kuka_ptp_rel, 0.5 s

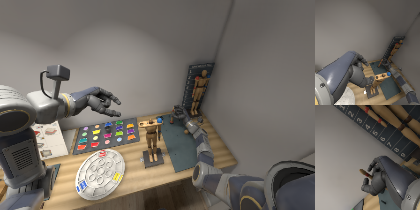R joints 13 30 23 33 105 -61 -37, 655 -234 939, 47 88 12, 88 -48 7, 13, tips 17 27 107, 18 66 108, 7 44 70, -10 40 62, -21 40 57. L joints 26 57 -28 123 58 -104 70, 427 52 1243, 0 -70 -71, -100 0 0, 23, tips 15 -20 124, 15 -74 126, 6 -43 74, -10 -40 66, -22 -39 59. Torso joints 662. Base. Camera 115 -18 1529, 71 -16 -69, -21 -98 0

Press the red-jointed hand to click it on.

R: PTP_REL {A1 2.94, A2 -2.60, A3 -1.81, A4 8.60, A5 -4.40, A6 -0.38, A7 6.06}
R: GRIP(12.7)
R: SET_middle({middle_x 0.0, middle_y -0.3, middle_z 1.3})
R: SET_ring({ring_x 0.1, ring_y 0.7, ring_z 2.2})
R: SET_little({little_x -0.6, little_y 0.3, little_z 1.3})
L: PTP_REL {A1 0.02, A2 -0.01, A3 0.01, A4 0.06, A5 0.02, A6 -0.03, A7 0.02}
